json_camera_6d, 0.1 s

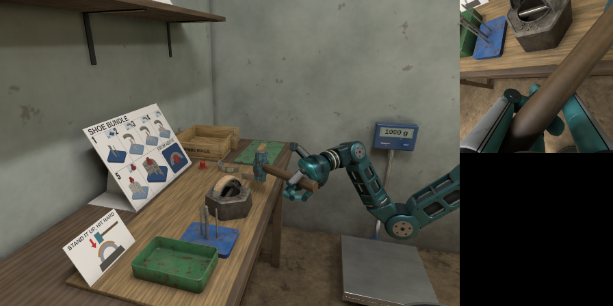R 160 128 881, -72 67 18, 53 37 76, 12, tips 0 23 96, -14 -8 119, 3 -2 137. Base. Camera 501, -2 -94 -35
{"arm": {"position": [0.160, 0.128, 0.881], "rotation": [-0.444, -0.646, 0.621, 0.534, 0.365, 0.762], "gripper": 0.012, "thumb": [0.000, 0.023, 0.096], "index": [-0.014, -0.008, 0.119], "middle": [0.003, -0.002, 0.137]}, "base": [0.000, 0.000, 0.000]}

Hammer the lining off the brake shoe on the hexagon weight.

{"arm": {"position": [0.154, 0.090, 0.861], "rotation": [-0.453, -0.680, 0.577, 0.505, 0.338, 0.794], "gripper": 0.033, "thumb": [0.000, 0.032, 0.106], "index": [-0.021, -0.013, 0.104], "middle": [0.016, -0.010, 0.122]}, "base": [0.000, 0.000, 0.000]}
